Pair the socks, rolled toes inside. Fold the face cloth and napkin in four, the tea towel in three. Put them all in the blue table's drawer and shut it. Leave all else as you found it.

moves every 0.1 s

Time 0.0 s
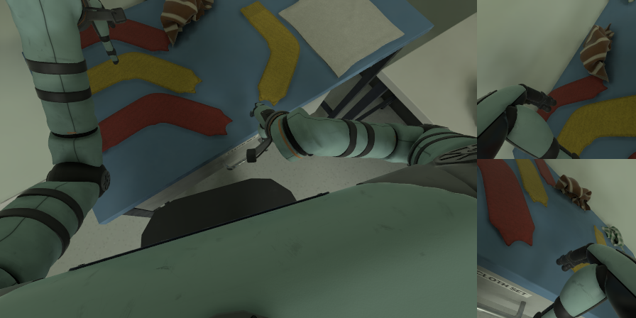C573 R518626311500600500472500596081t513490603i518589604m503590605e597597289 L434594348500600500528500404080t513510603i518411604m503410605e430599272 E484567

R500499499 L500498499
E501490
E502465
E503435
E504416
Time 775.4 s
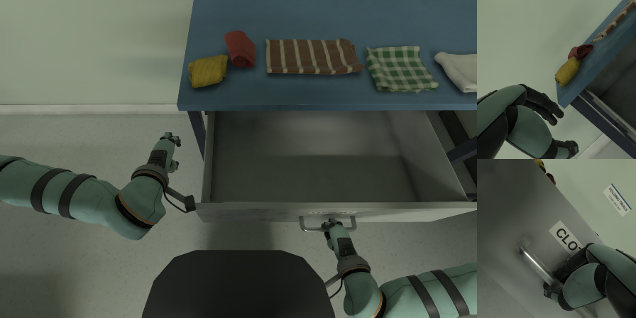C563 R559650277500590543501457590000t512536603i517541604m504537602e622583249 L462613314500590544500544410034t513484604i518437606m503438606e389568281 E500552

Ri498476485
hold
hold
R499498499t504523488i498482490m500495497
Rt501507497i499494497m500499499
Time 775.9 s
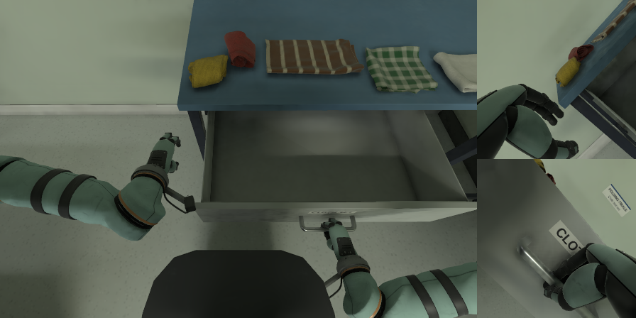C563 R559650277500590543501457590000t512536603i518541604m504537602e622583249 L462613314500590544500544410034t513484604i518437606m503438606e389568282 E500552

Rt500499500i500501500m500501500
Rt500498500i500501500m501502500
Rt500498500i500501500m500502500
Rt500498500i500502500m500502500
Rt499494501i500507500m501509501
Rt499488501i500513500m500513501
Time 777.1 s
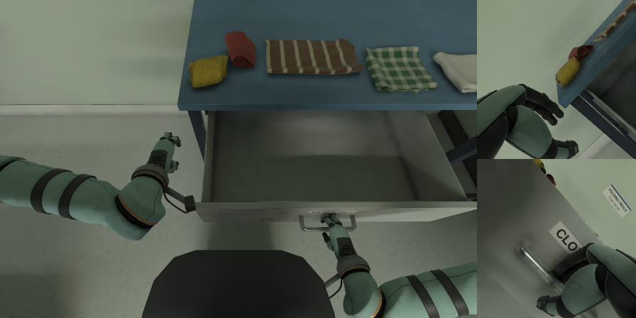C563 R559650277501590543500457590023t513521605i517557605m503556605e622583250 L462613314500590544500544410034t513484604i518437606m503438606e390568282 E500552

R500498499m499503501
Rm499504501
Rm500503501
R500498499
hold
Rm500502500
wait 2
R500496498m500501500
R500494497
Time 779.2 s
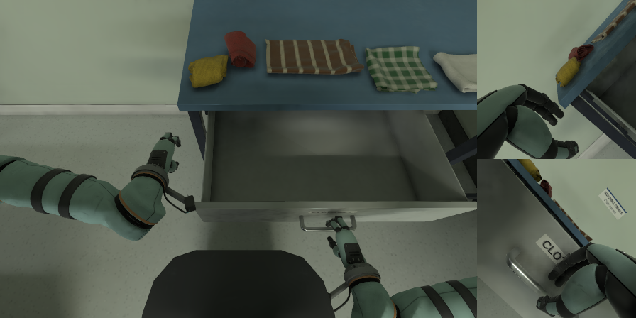C563 R559643273501590543500457590024t513521605i517557605m503558605e625581245 L462613314500590544500544410034t513484604i518437606m503438606e389568282 E500552

Re506501461
Re503502456
Re500503455
R499498499e497503453
Re493503451
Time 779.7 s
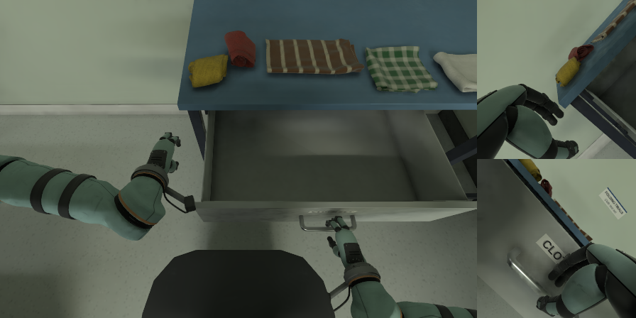C563 R559643273501590543500457590024t513521605i517557605m503558605e625582222 L462613314500590544500544410034t513484604i518437606m503438606e389568282 E500552

Re488504450
Re483505449
Re478505448
Re472505448
Re465506450
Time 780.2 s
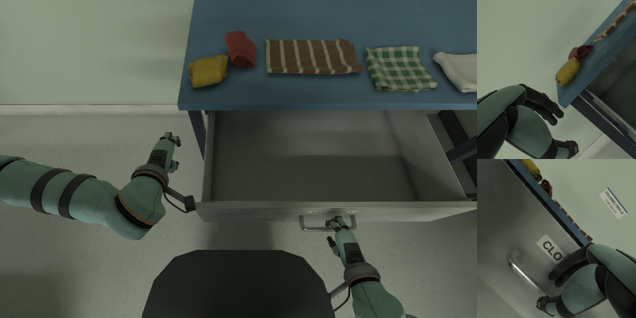C563 R559642273500590543500457590024t513521605i517557605m503558605e615584194 L462613314500590544500544410034t513484604i518437606m503438606e389568282 E500552

Re459506452
Re455505456
Re451505462 Lm500499500
R502497499501499500500e466501475 L500498500t500506501i500494500m500494500
R505494498502496500500e493494490 L500497501t500512501i500489500m500488500
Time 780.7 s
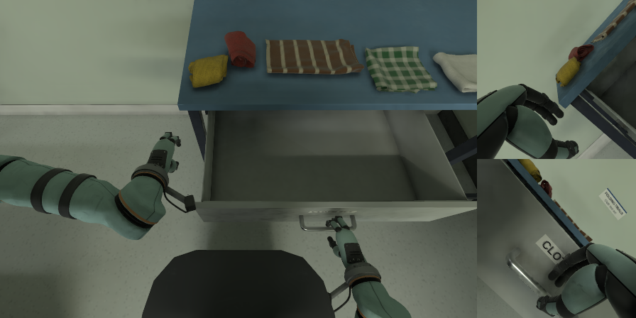C563 R559642274500590543500457590024t513521605i517557605m503558605e593586173 L462613314500590544500544410034t513484604i518437606m503437606e390568282 E500552

R508491498502493500500 L501495502t500516500i500484500m500484500
R512488497502490500500 L502493504499499500500t500518499i500483499m500482499
R514484496503487501500 L501492506t500516498i500487499m500484499
R514482496503486501500 L501492508499499500500t500511498i500491498
R514482496502486501500 L501491510498499500500i500495499
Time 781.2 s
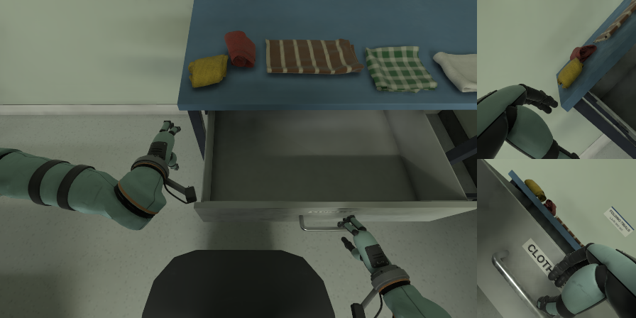C563 R565635272490588546481453586024t513521605i517557605m503558605e604575173 L463610318499590543501543410080t513508604i518414605m503412605e390566284 E500552

R515482497502485500500 L502491511498499500500m500498500
R516482498502485500500 L502490513498499500500e504488508
R516481498501486501500 L503489516497498500500e504486509
R516479498501486501500 L504488521497498499500e505486509
R517478499501486500500 L504487525496498499500e506485510
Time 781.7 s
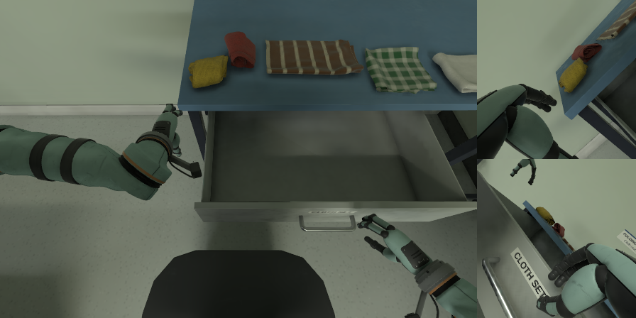C563 R573626271478587544461451578024t513521605i517557605m503558605e610565173 L464606325499592538503538408080t513510603i518411604m503410605e392560288 E500552

R516479502501488500500 L505486529495497500500e509485512
R513481508500492500500 L506486532495497500500e511485513
R511485516499495499500 L506486533495497499500e511486512
R509487523498497498500 L506486534496496499500e513489512
R507488529498497498500 L506488534496496499500e516490512
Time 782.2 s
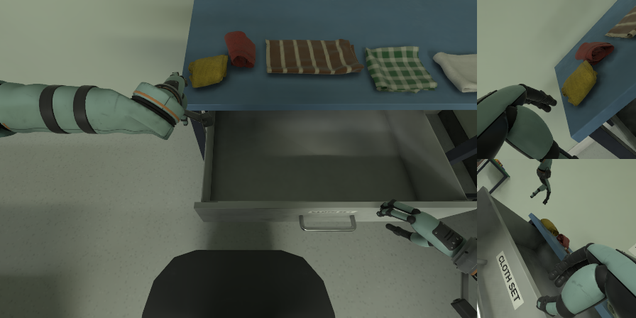C563 R581616277471588538447453570024t513521605i517557605m503558605e620557182 L467599345497596528510528405080t513510603i518411604m503410605e398552295 E500552

R505489532498497498500 L507490534495497499500
R503488533497497497500 L507492535494497499500
R501487532496497496500 L506495535494497499500
R497486531495496495500 L506498535494496499500
R492484530494495494500 L506498535494496499500
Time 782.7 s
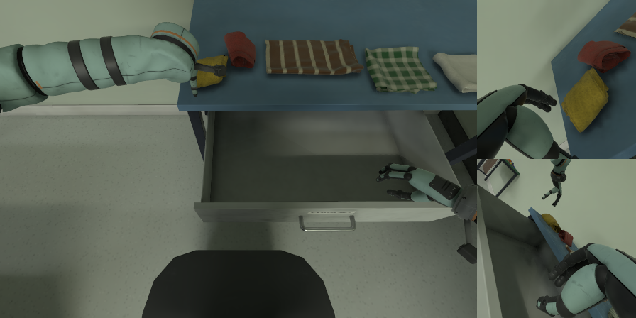C563 R582610295474592528439462569024t513521605i517557605m503558605e633545209 L472596364497599516517516403080t513510603i518411604m503410605e409549302 E500552

R489484530492495492500 L505499535494497499500
R485485530491494491500 L505500533494497498500
R486485527492494491500 L505500529495497498500
R488486523494496491500e477456553 L503500525496497499500e527499508
R487489518494496493500e475464545 L502500520497497499500e526498506
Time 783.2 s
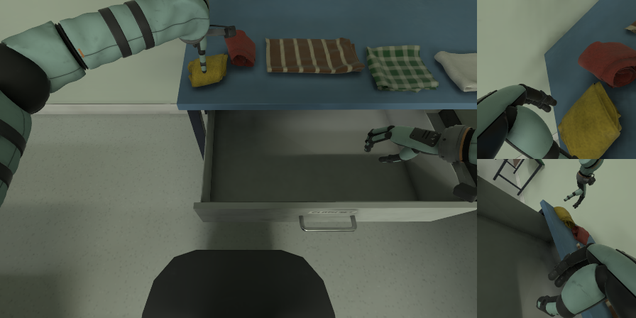C563 R576603310488599512428483567024t513521605i517557605m503558605e629518242 L475596381499600503523503403080t513510603i518411604m503410605e424548306 E500552

R488490513495496495500e479475533 L502499515498498499500
R492492508497497496500e484485522 L502500509498499500500
R496495503e492493511 L500500504
R498497500500500499500e498499504
Re499502503
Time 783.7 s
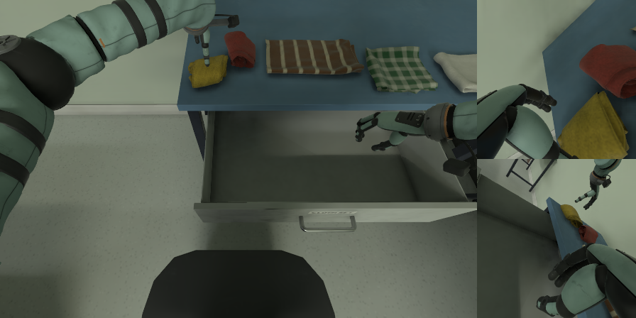C563 R573601315493600505424491564024t513521605i517557605m503558605e622510252 L476597387500600500526500403080t513510603i518411604m503410605e432548308 E500552

hold
hold
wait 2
R499497498 L498499498
hold
hold
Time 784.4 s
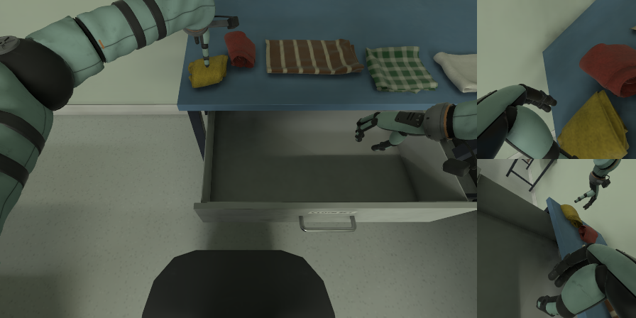C563 R573601315493600506424491565024t513521605i517557605m503558605e622510252 L476597386500600500526500403080t513510603i518411604m503410605e431548308 E500552

hold
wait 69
L499501499
L499505499
L499510499
L499514499
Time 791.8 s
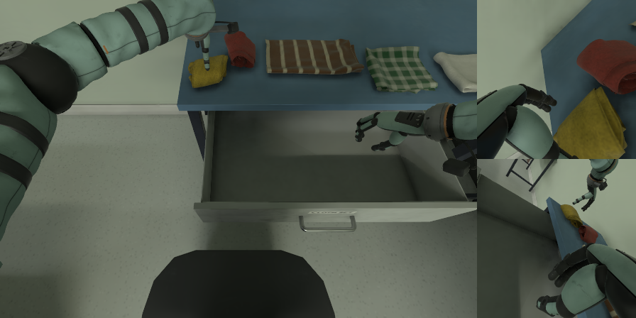C563 R573601315493600506424491565024t513521605i517557605m503558605e622510252 L476600387500600500526500403080t513510603i518411604m503410605e432550308 E500552

L499516499
L499517499
L499517499
L499517499
L499516499
